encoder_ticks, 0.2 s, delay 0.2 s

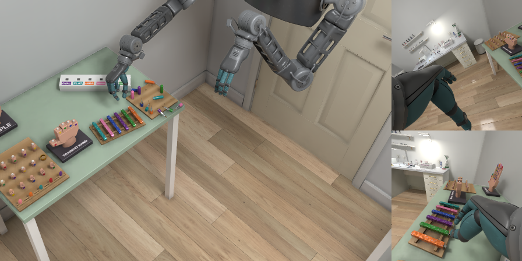R joints -10 36 6 89 52 -34 17, 515 -441 847, 25 40 -88, 92 -39 9, 6, tips 15 31 124, 15 62 126, 6 44 74, -10 40 66. L joints 25 -9 -37 120 -16 -115 29, 459 -2 1138, 0 0 -100, -100 0 0, 96, tips 15 12 123, 21 -106 124, 4 -106 125, -13 -107 122. Torso joints 467. Base. Camera 1614 468 2301, -58 -29 -76, -51 85 7
1933,2452,2112,3056,2640,1658,2239,6,15,31,124,15,62,126,6,44,74,-10,40,66,2337,1943,1630,3409,1869,741,2373,96,15,12,123,21,-106,124,4,-106,125,-13,-107,122,467,0,0,2048

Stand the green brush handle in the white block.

1944,2444,2097,3022,2652,1682,2216,8,15,30,125,15,63,126,6,43,74,-10,40,66,2337,1943,1630,3409,1869,742,2373,96,15,12,123,21,-106,124,4,-106,125,-13,-107,122,467,0,0,2048
